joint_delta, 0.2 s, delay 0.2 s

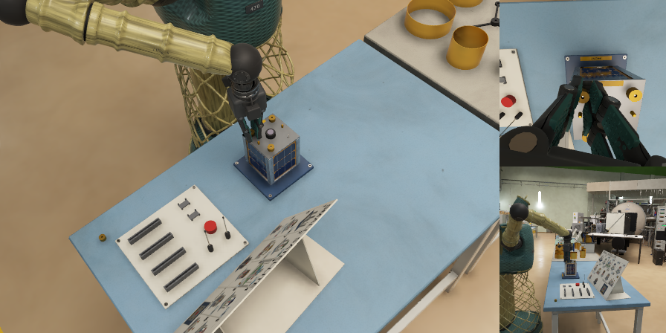R joints 141 49 41 125 -67 -68 -114, 590 -233 1045, -1 0 -100, 14 99 0, 13. Torso joints 635. Base. Camera 1339 -561 2056, -53 22 -82, 49 87 -8

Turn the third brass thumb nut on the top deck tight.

R534470450501524541838487 B500500500
